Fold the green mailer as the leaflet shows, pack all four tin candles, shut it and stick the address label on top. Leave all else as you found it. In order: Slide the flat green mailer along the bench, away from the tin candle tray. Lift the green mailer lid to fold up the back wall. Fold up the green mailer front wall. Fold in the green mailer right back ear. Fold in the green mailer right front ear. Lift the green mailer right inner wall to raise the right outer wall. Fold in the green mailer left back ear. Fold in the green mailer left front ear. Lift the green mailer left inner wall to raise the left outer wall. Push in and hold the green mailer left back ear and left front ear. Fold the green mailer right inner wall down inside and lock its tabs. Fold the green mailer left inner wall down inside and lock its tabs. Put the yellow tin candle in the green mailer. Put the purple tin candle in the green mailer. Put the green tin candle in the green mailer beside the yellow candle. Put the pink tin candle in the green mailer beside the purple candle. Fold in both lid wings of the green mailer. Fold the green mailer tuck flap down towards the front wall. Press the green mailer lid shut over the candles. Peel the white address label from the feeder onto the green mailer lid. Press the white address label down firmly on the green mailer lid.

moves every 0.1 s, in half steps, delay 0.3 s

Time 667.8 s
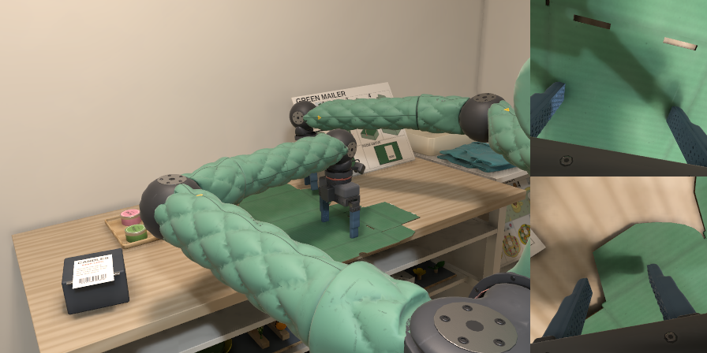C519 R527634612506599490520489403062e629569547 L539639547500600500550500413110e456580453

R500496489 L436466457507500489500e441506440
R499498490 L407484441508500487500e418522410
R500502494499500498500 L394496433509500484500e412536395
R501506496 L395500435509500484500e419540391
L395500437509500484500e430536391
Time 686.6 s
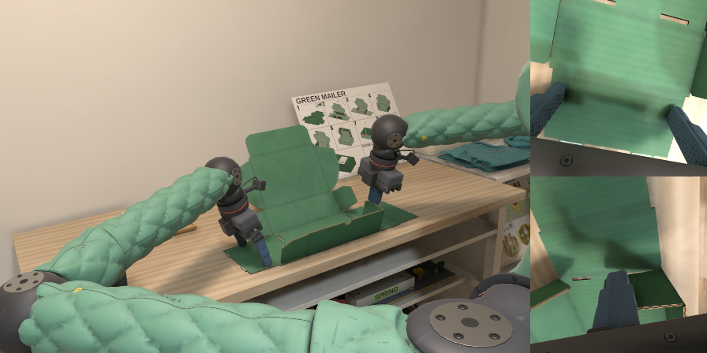C519 R560629551485597519550524417000e695570541 L486638517527595516551500414110e418593394

R485510446508498512500
R492508465505500507500
R497500486
R497480503
R495460510
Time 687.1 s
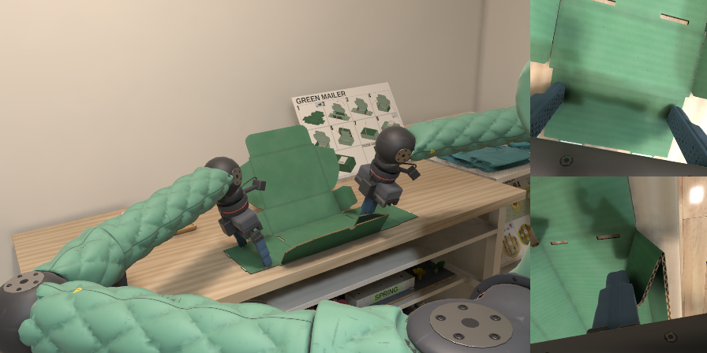C519 R554630539473592527546537420000e693572542 L486638517527595516551500414110e418593394

R497440522e497476497
R501436534500496500540e504474494
R515458543501472496540
R529484553502448489540
R540500560501434485529
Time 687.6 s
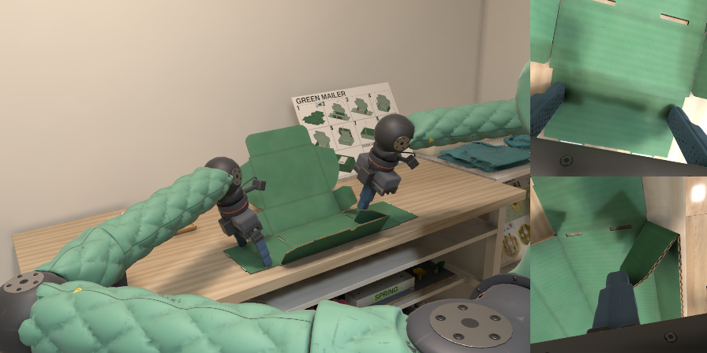C519 R553621542472592527546537420000e693569542 L486638517527595516551500414110e417593394

R541500562500426483500
R543504561502422482500e518516496
R544510559502420482500e510514499
R548518553502420482500e504516501
R552528545504418482500e501518502
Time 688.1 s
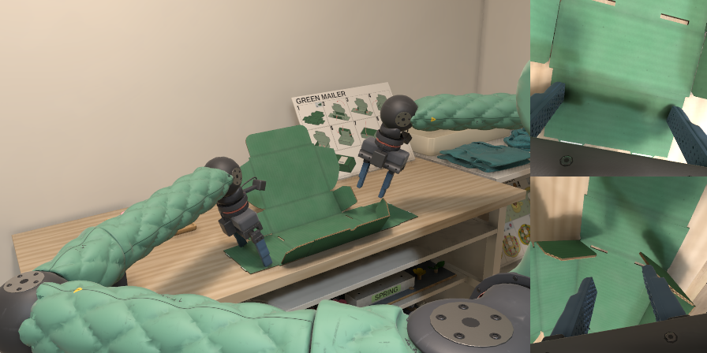C519 R562618558473596512585529457050e701570539 L486638517527595516551500414110e417593394

R554538538504418482500e497516503
R554542532502422482500
R540544524502440487500
R524544513501464491500
R510528505502484495500
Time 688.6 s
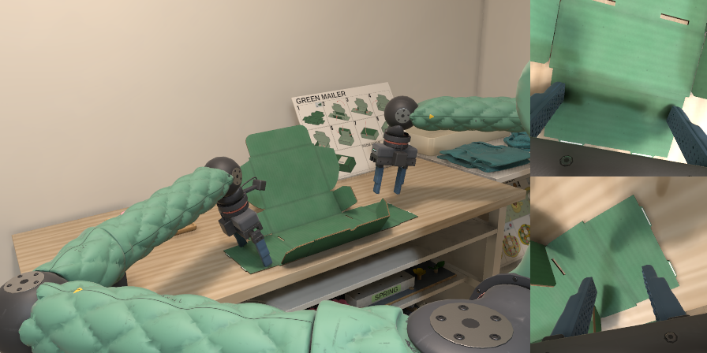C519 R576626571486599497595514529050e705574538 L486638517527595516551500414110e417593394

R504512499
hold
hold
R499496498500500500500
hold
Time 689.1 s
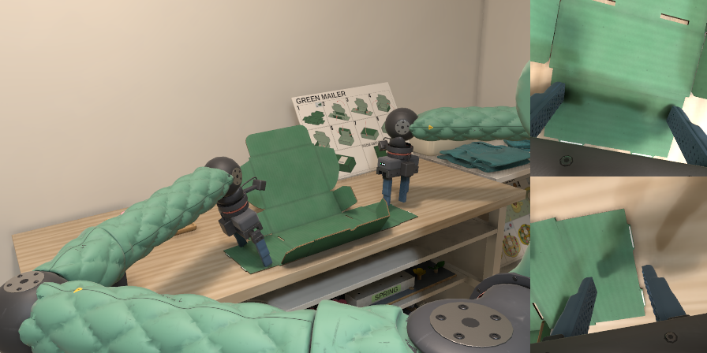C519 R581634574492600496585509551050e706578538 L486638517527595516551500414110e417593394

R499500498 L506524498
R499514496 L506522498
R500524494 L506520498
R501520496
R499512496500502500500
R494506494
R490500491
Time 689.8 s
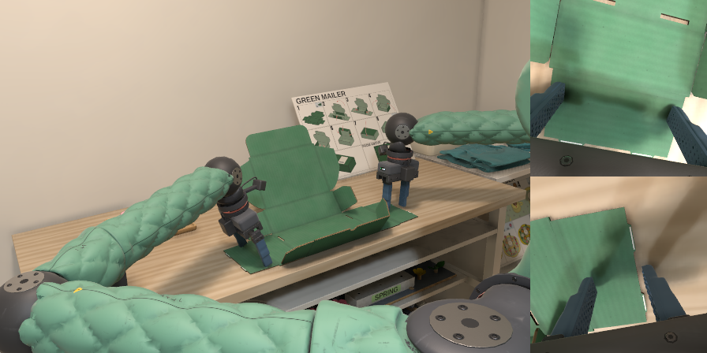C519 R581638573492600496585509551050e706579538 L486638517527595516551500414110e418593394

R488500491
hold
R494500496
hold
L506520498
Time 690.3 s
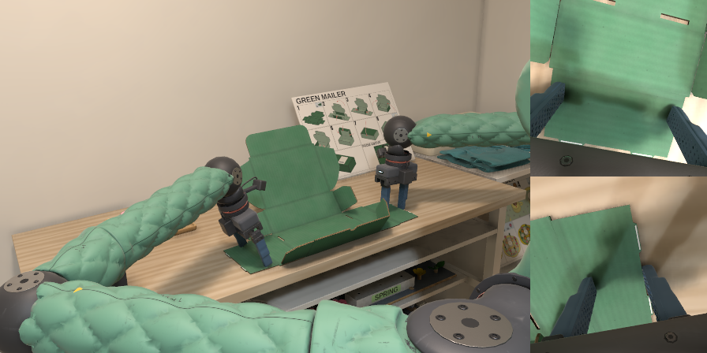C519 R580639572493600496586508550051e705580538 L486638517527595516551500414110e418593394

hold
R494498496
R494496496
R494492496
R494486494
R492480494
R491476493e487490505
R488474491
R486474490
